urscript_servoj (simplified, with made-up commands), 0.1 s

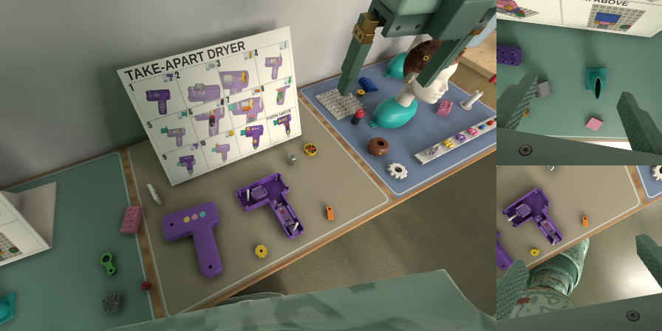R joints 139 56 -105 121 157 -117 103, 389 -240 352, 0 0 -100, 0 -100 0, 110. L joints 136 118 -117 117 125 -129 56, 272 544 170, 0 -1 -100, 12 -99 1, 82. Torso joints 285. Base. Head -9 57. Camera 156 -10 546, 53 -8 -84, -15 -99 0
right: servoj([2.4189, 0.9724, -1.8264, 2.1120, 2.7331, -2.0346, 1.7903])
right: rq_move(0)
left: servoj([2.3753, 2.0546, -2.0419, 2.0499, 2.1886, -2.2515, 0.9744])
left: rq_move(65)
set_torso([0.285])
set_base([0.000, 0.000, 0.0000])
set_head([-0.1504, 1.0010])

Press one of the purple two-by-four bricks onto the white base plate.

right: servoj([2.4182, 0.9713, -1.8267, 2.1116, 2.7324, -2.0347, 1.7903])
left: servoj([2.4575, 2.1361, -2.0943, 1.9105, 2.0710, -2.2474, 0.7853])
set_base([0.000, 0.000, -0.0001])
